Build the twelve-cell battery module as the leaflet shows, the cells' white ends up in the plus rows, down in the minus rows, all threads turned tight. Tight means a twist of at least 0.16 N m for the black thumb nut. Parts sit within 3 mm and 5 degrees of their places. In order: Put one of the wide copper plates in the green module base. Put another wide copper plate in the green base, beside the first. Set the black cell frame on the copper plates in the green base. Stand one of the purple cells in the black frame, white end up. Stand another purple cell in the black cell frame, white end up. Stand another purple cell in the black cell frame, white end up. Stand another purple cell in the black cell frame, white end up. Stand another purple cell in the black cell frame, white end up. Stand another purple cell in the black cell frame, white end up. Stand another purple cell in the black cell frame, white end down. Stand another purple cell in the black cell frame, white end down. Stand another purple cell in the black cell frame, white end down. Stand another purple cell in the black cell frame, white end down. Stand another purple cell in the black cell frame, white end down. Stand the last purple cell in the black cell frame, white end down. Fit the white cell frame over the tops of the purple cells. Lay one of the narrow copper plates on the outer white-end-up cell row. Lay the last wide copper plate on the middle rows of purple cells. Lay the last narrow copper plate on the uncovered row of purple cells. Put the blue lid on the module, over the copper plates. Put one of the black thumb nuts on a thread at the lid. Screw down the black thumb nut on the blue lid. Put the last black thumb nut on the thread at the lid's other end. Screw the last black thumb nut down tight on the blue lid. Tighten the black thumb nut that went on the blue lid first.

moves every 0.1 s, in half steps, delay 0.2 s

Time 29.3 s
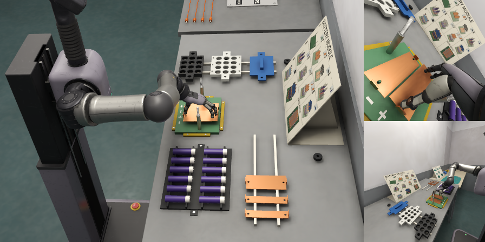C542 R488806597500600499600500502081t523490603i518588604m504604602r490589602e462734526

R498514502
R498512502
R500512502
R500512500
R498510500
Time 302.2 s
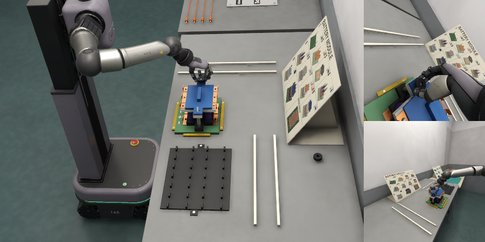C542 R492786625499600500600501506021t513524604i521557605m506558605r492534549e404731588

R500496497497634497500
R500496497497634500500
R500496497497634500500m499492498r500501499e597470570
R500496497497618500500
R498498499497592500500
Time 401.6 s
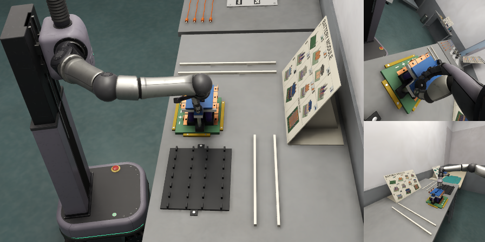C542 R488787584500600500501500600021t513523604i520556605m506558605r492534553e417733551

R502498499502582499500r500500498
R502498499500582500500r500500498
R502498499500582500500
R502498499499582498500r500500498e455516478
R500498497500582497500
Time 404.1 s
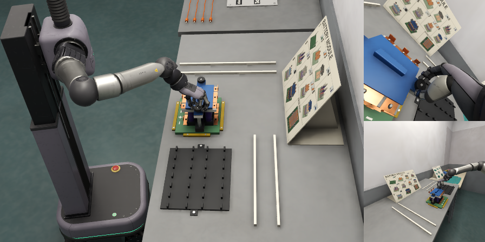C542 R488787584501600501597500476024t509522604i522557606m505559606r492536547e404730545

R499500498500418500500t501496500i499506500m500503500r500499503
R499498498499398498500t502497501i499504500m500501500r500499504
R499496498499390498500t503498501i499501500r500499504
R500498500499388496500r500499504
R500498500499388496500i499499500r500499504
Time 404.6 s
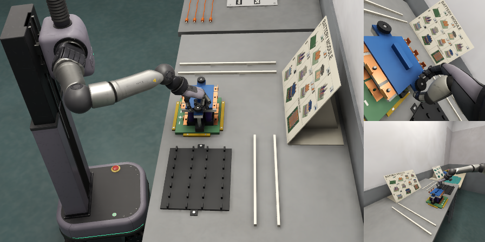C542 R488787584500600501596499527034t511517604i521563606m505563606r492535550e400735542

R501498502499388496500
R500496503500402497500r500499502e551496522
R500496503500422497500
R497498503502452499500
R498498501
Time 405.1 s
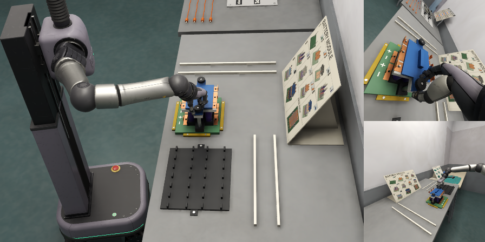C542 R488787583501600501549499587034t512516605i520562606m505563606r492534555e408734545

hold
hold
hold
R500498503498498501500t500507500i500494500m500494500
R500498503497494503500
R500498506495490504500t500507500i500493500m500494500
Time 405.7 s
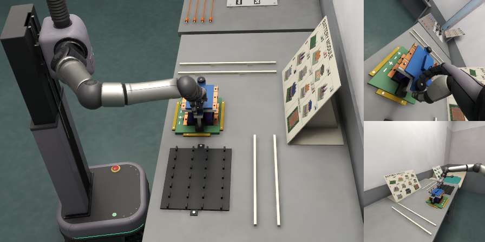C542 R488787583502600502535498594033t512516605i520562606m505562606r492534555e410734546

Rt500506499i500498499m500500499
Ri500496499m500497499
Rt501514496i499493498m500493498r500500499
Rt502522492i498488497m500488496r500500497
Rt502524491i498487496m500487495
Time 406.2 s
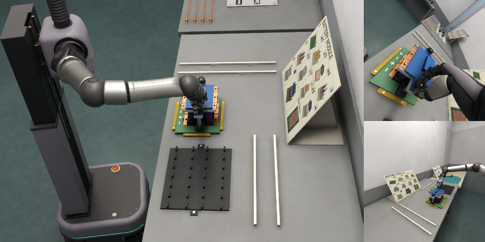C542 R488787584500600500530500595023t512522605i520557606m505559606r492534555e412733548

Rt502524491i498487496
Rm499487495r500500498
R498498501500504500500r500500498
R498498501500510500500t502524491r500500498
R498498501500518500500
R498498501499522498500r500500498
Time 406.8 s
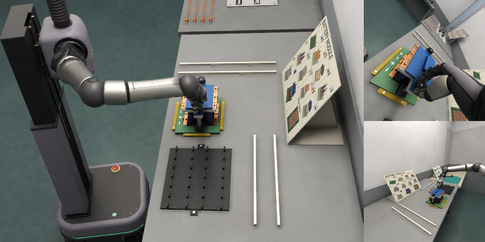C542 R488787584500600500532500595021t513523605i520556605m505558605r492534551e411733547

R501498502499522498500
R501498502499524498500
R501498502500524500500r500501499
R500498500500524500500
R500498500500524500500
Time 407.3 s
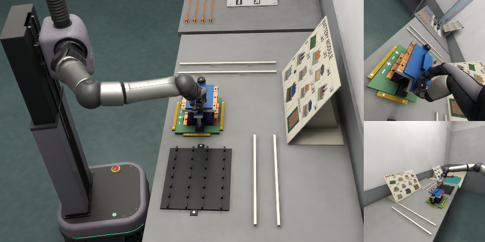C542 R488787584500600499546500589021t510523604i520555605m505558605r492534549e408733546

R500498500500524500500t507524491r500501499
R502498499500524500500
R502498499500524500500
R502498499499522498500
Rt510524491r499501499
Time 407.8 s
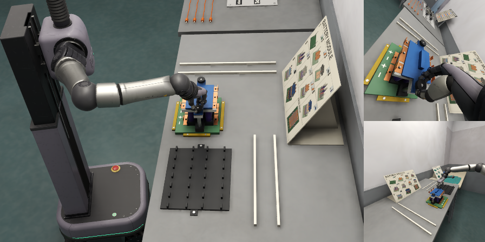C542 R488787584500600500560500580020t508524604i520555605m505558606r492535547e405734544

hold
Rt512524491m500485494
hold
hold
R502498499498506501500t513524491
R502498499498512501500
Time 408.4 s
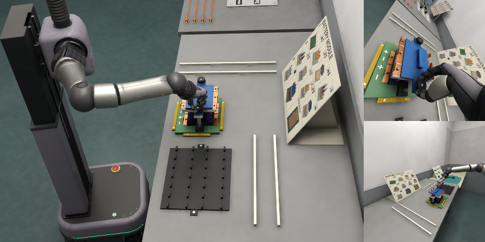C542 R488787584500600500566500575020t507524604i521555605m506559606r491536546e404734544

R502498499498520501500t514524490i497488496m498485494
R502498499500524500500
R500500500500500500500
R500500500t515525490
Rt509523491
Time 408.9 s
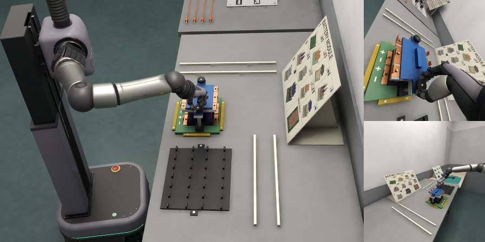C542 R487787584499600500572501569019t513525604i521553605m505559606r491536546e403734543

Rt504521492
R502498496t496515495m500485494
Rt492512495m500488495
R501498492500506500500t492507497m500489496
R501498492500514500500
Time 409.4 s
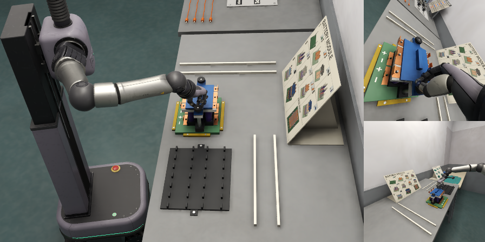C542 R488787585499600500569501572002t524539600i519550604m505556605r491536546e404734544

R502498493499520498500
R502498493499524498500
R503498492499518498500
hold
hold
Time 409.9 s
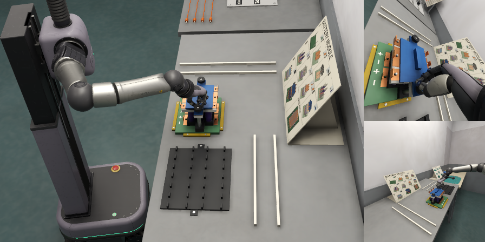C542 R488787586500600500577501563001t523540599i519549604m505556605r491536546e402734543

R502498490
hold
R500500497500500500500
hold
R500500497t493508497i499492497m500487495
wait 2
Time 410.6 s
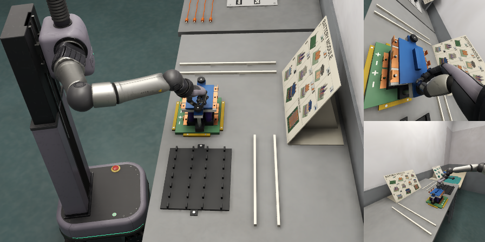C542 R488787586500600500578500562000t522540599i519548603m505556605r491536546e402734543

R499498498500500500500i499493498m500487495
Rt493506497i499493498
Ri499494498m500487495
Rt494506496i499494498
Rt496505496
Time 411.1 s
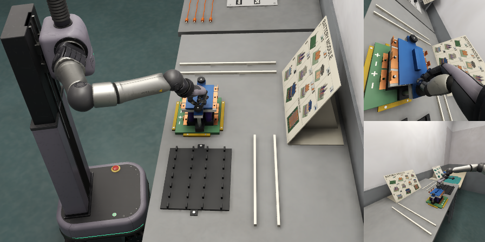C542 R488787586500600500578500562000t522542599i519547604m505553605r491536546e403733543

R496498493498498501500t495500498i500498499m500491496r501500501
R498498486497496500500t493487503i501507502m500499499r501499504
R498498486497486500500t491475505i501516502m500507500r501498508
R498498486497474500500t491472506i501516502m500509500r500499506
R499500487498454501500t489469506m500509500r500499505
R502506490500436503500t487474504i500504500m500504501
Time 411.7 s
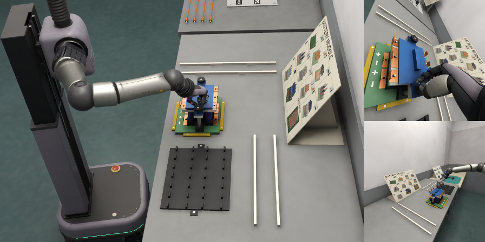C542 R488786586500600499574500568016t521531600i520560606m505558605r492534553e403733544

R503502500501430502500t493491501m500501500
R498498507502436499500t499503500i500499499
R498496507502456499500t502507500
R497496503500476500500t502506500
hold
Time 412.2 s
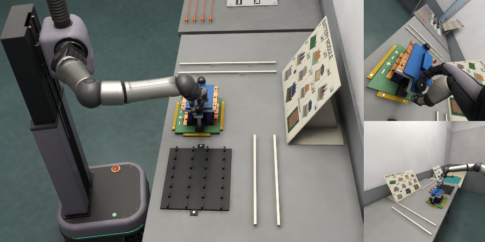C542 R488787584500600500538500593038t511512604i520563606m505562605r492534555e410732547

Rt501503500i500499500
hold
Rt501501500i500498500m500499500
R500498500499498498500t500504500i500495500m500496500
R500498500500496497500i500495500
R499498498t500504500i500495500m500496500
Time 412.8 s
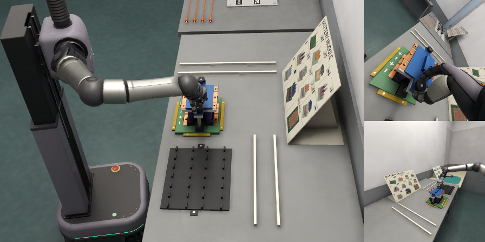C542 R488787584499600499534501594032t513517604i520561605m505562605r492534555e411732548

Rt500503500i500495500m500496500
Rt500503500i500497500m500501500
Rt500504500i500499500
Rt500505499i499495499m500496499
Rt501513496i499490497m500491497r500500498
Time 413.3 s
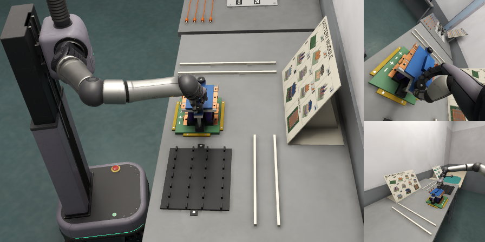C542 R488787584500600500533500595025t513521604i520557606m505560605r492534555e411732547

Rt502521493i498485495m499487496
Rt502521493r500500497
R500498500500504500500t502522493i498486496m499488496
R500498500500512500500r500500498
R500498500500520500500t502522492r500500498
R500498500500524500500r500500498
R500500500500524500500
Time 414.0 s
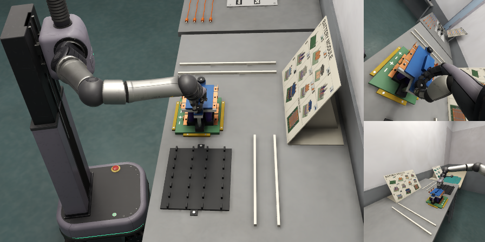C542 R488787584500600500536500593021t513523604i520555606m505558605r492534552e410732547

R500498500500524500500r500500498
R500500500500524500500
R502500499498524501500
R502500499498526501500t506521492m500487495r500501498
R502498499500526500500
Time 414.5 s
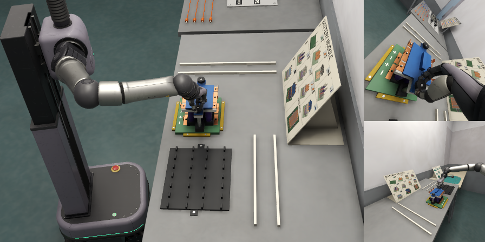C542 R488787584500600500551500586020t510523604i521554606m505558605r492534549e407733545

R502500499499526498500
R502498499499524498500
R502498499500520500500t509522493r499501500
R502498499500512500500
Rt511522493
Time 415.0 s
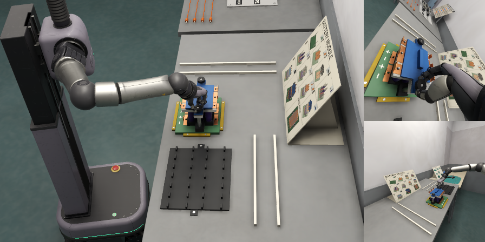C542 R488787584500600499565501576020t508523603i521554605m506558605r492535547e404733544

hold
Rt512522492
R500500500500500500500
Rt513522492
hold
Rt514523492
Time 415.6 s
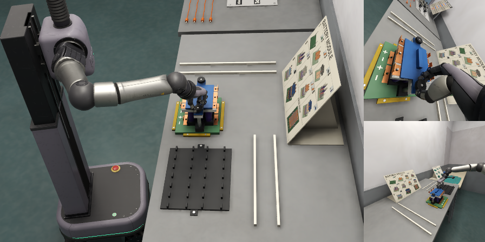C542 R488787584500600500567500574020t508523604i521553605m506558605r491536547e404733544

hold
R498498501500500500500t514523491i496487495m499486494
hold
hold
Rt506520493i498488496
Rt498513495m499486494
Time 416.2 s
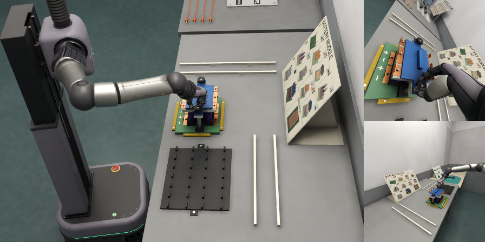C542 R487787585500600500566500575013t521529602i519552605m505557605r491536547e404733544

R500498494t492508497i499492497m499489496
hold
Ri499493497
R501498492499502498500t492500500i499496498m501493497r500500501
R504498489499504498500t492489503i500505500m501500499r501499504
Rt491478505i501513501m501507500r500500505
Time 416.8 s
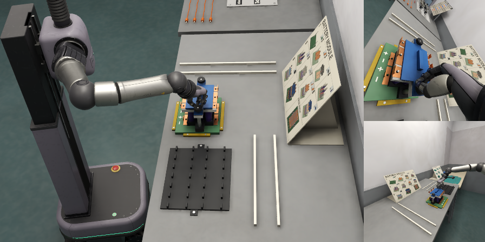C542 R488787585499600500566500575001t523539599i519549604m504556604r491536547e404733544

Rt490475506i501514501m500508501r501498506
Rt489473505i500511501m500508501r500499505
R503502495500502500500t487479501i500505500m500504500r500499503
R500498503t496494500i500501500m500501500
Rt499502500
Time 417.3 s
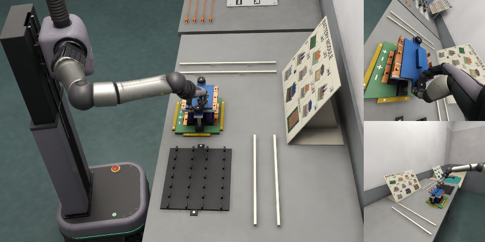C542 R488787583500600500568500573039t514513605i520564605m505565605r492534555e404733544

Rt502505500
hold
R498488501t501502500
R500474503
R500458503
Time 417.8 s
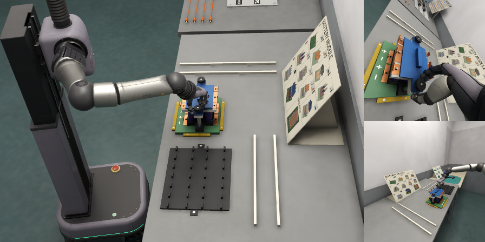C542 R488787584500600499568500573039t512513604i520564605m505565605r491534555e404733544

R500448503
R498454501
hold
hold
hold
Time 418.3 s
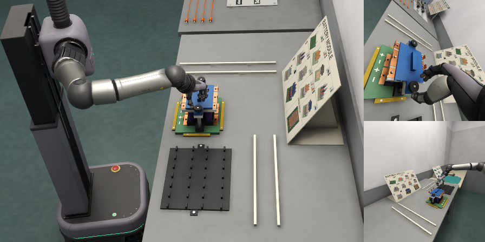C542 R488779584500600499568500573038t512514604i520564605m505565605r491534555e403731544

hold
B501505500
B503517501
B505533501
B508547502
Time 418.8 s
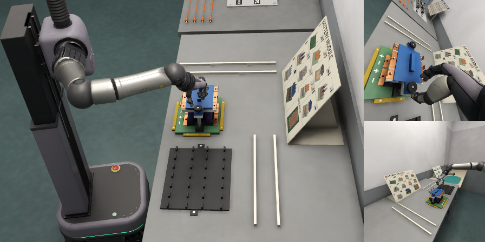C542 R488778585500600500568500573038t512514604i520564605m505565605r491534555e403731547

B509556502
B510559502
B509556502
B508548502
B506536501
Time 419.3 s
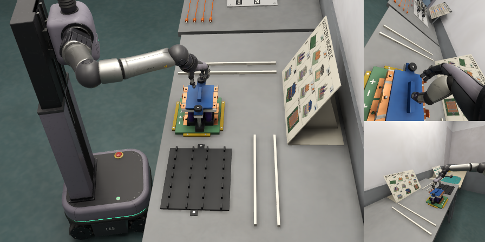C542 R491778615500600499568501573038t512514604i520564605m505565605r491534555e406731574

B503521501
hold
hold
hold
hold
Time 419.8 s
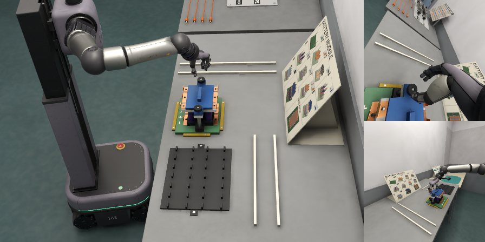C542 R492778625500600499568500574038t512514604i520564605m505565605r491534555e407731585

hold
hold
hold
hold
R498482501500494500500t500503500i500499500m500499500
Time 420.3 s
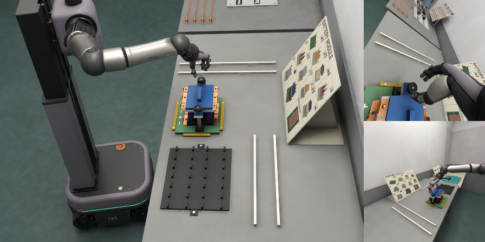C542 R492778625500600499568500574038t512514604i520564605m505565605r491534555e407731584

R500468503500488500500t501509499i500496500m500496499r500500499
R500468503500476500500t500504500i500498500m500498500r500499500
R500480503500466500500t500498500i500501500m500500501r500500501
R498492501500458500500i500502500r500500501
R500496500500454500500m500501500
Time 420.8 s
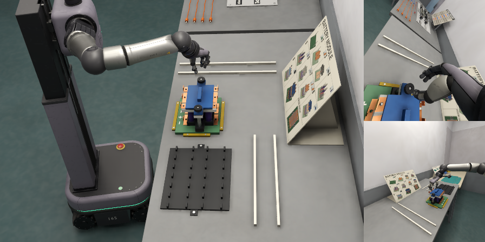C542 R492774625500600499558500581032t513518604i520562605m505563605r491533555e409729586

R498498501500452500500
R498498501500452500500
R498498501500452500500
R500500500500452500500
R500500500500452500500
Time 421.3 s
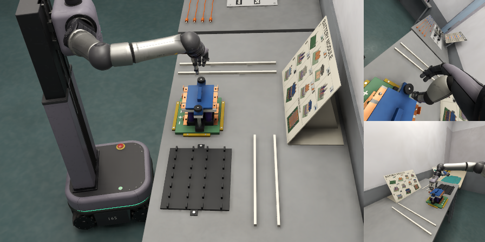C542 R492773625500600500527500596036t513515604i520564605m505564605r491534556e415728589

R498500501500452500500
R498498501500452500500
R498498501500452500500
R498498501500452500500
R498500501500454500500
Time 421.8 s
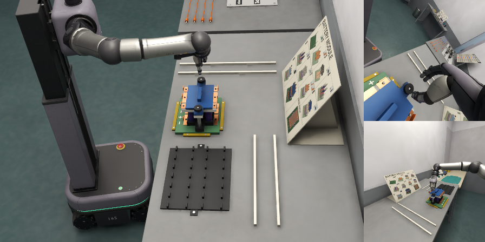C542 R492774624500600500491500600036t513515604i520564605m505564605r491534556e424727595

R500504500500454500500
R500512500498458501500
R498528501498470501500
R498540501
R497534500499494498500
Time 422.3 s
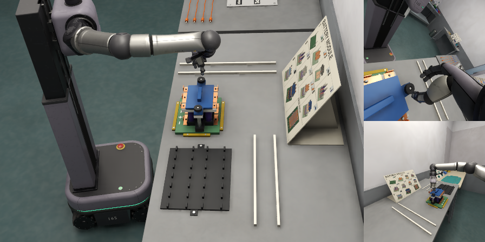C542 R492776624500600500460500592036t513515604i520564605m505564605r491534556e431728602

hold
R497504503
hold
hold
hold
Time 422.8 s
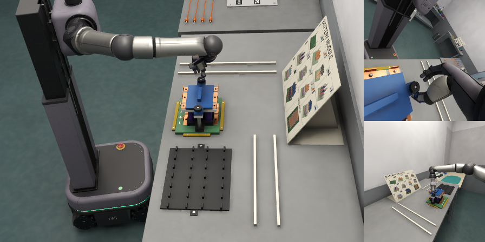C542 R492780624501600500457500590036t513515604i520564605m505564605r491534556e431729602

hold
R500512503
R501524504500502500500
R501534504
R501534504
R500522503
hold
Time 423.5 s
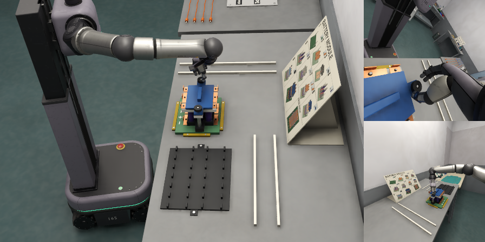C542 R492784624500600500458500591036t513515604i520564605m505564605r491534556e432731602

R498500501500500500500
hold
hold
Rt500504500i500496500m500496500
R497498503500502500500t500505500i500495500m500495500
R497498503500508500500t500505500m500495500
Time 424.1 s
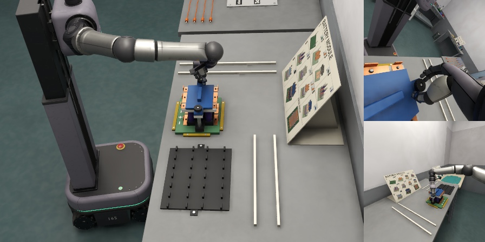C542 R492787624500600500458500591035t513515604i520563605m505563605r491534556e432732602

R497498503500520500500t500504500i500495500m500495500
R498498501500532500500t500504500i500495500m500495500
R498498501500550500500t500499500i500495500m500495500e463504463
R498498501500566500500t501503499i500499499m500498499
R500500500500576500500t502511498i499496499m500495498r500500498
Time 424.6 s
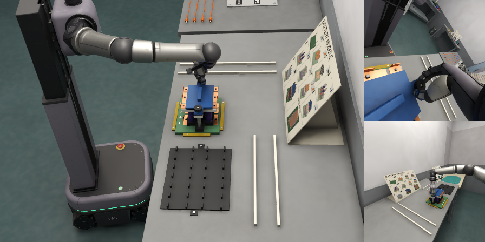C542 R492787625500600500474500597025t512520605i520557606m505557606r491534556e429731598

R499498498500580500500t502518495i499494498m500493496
R500498500500580500500t502518495i498492498m499491496r500500497
R498498501500582500500t502517495i498490497m499489496
R498498501500582500500r500500498
R500498500500582497500r500500498
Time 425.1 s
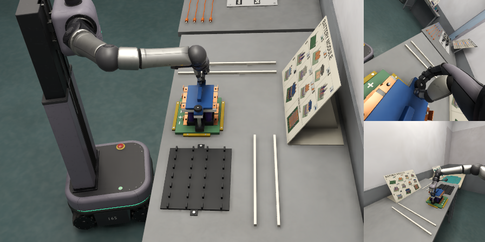C542 R492787625499600500531501595022t513523604i520557605m505558605r491534553e416731589

R500498500500580497500r500500498
R500498500499580498500e456506479
R500498500500580500500r500500498
R500498500500580500500
R500498500500580500500
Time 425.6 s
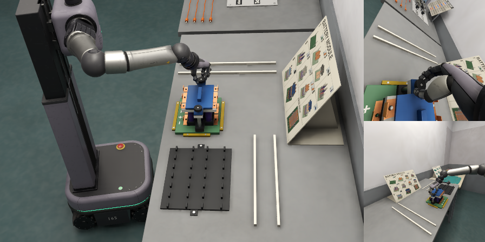C542 R492787625499600500579501561022t513523604i520556605m505557605r491534550e406732584

R500498500500580500500t500517495r500501498
R499498498499582498500
R499498498499582498500e517466517
R499498498497582500500
R499498498498582501500r500501499
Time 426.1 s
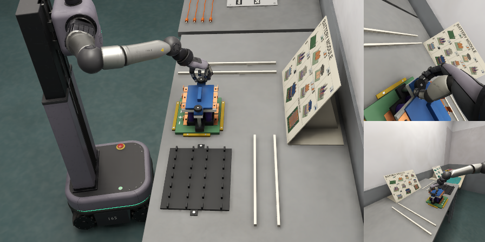C542 R492787625500600500600500506022t513523604i520557605m505557605r491535548e406726585

R499498498498582501500
R499498498500582500500
R499498498499582498500
R499498498497582500500e551470551
R497498500498580501500
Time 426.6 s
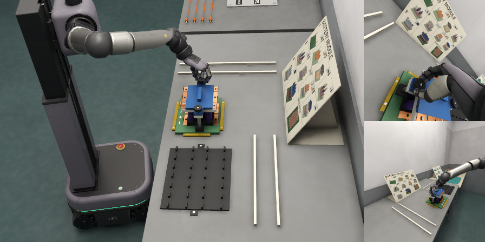C542 R492787625500600501586501448022t513522604i520556605m505556605r491536547e415717594

R497498500498580501500
R496496498500582500500
R496498498498582501500
R493498498498582501500i499493498e548500551
R494498500498576501500
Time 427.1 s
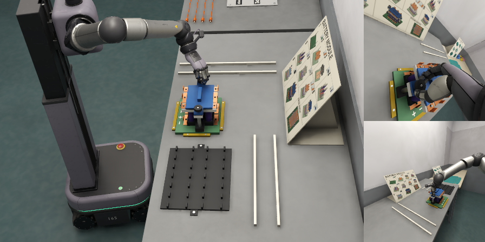C542 R493787625500600501542501409021t509522604i520555605m505556605r491536547e426712605

R494498500498556501500t507518495m500491497
R496498501500480500500t510518495
hold
Rt512518495
hold
